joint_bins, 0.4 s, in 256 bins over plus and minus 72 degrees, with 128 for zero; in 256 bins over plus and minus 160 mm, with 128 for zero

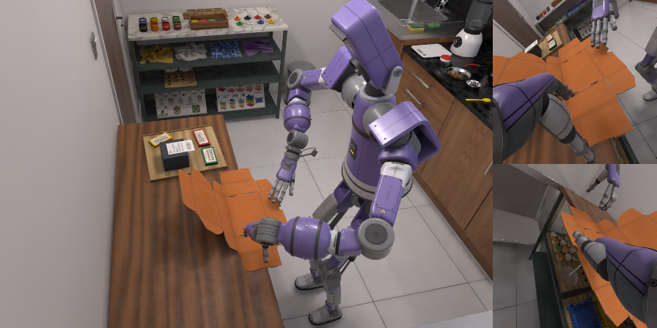R joints 38 60 -85 127 6 -35 42, 250 -88 847, 6 8 -99, 62 78 10, 28, tips 56 104 74, 26 141 100, 4 153 102, -18 145 97. L joints 61 55 -64 88 99 -63 -62, 439 220 932, -1 5 -100, -13 99 5, 96, tips 15 12 123, 21 -104 125, 5 -107 125, -13 -107 122. Torso joints 527. Base. Camera 668 978 2030, -17 -72 -67, -98 20 2

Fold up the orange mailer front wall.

113 133 129 131 109 132 133 75 128 128 128 128 128 128 128 128 128 128 128 128 132 112 119 131 112 134 150 255 128 128 128 128 128 128 128 128 128 128 128 128 128 128 128 128
